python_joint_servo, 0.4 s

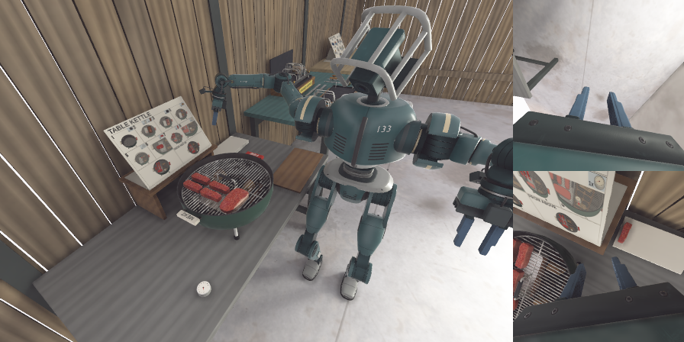R joints 76 140 -73 89 -77 78 6, 71 -723 345, 25 -22 -94, -80 -59 -8, 49. L joints 99 73 -71 125 -86 101 50, 391 304 380, 31 0 -95, 1 100 1, 34. Torso joints 385. Base. Camera 887 82 856, -65 -45 -61, -52 85 -7
right.servo_j([1.325, 2.437, -1.281, 1.562, -1.341, 1.364, 0.107])
right.gripper.move(0.049)
left.servo_j([1.732, 1.282, -1.232, 2.177, -1.497, 1.757, 0.880])
left.gripper.move(0.034)
torso.move(0.385)
base.move(0.000, 0.000, 0.000)

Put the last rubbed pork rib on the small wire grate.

right.servo_j([1.302, 2.388, -1.287, 1.378, -1.357, 1.290, 0.275])
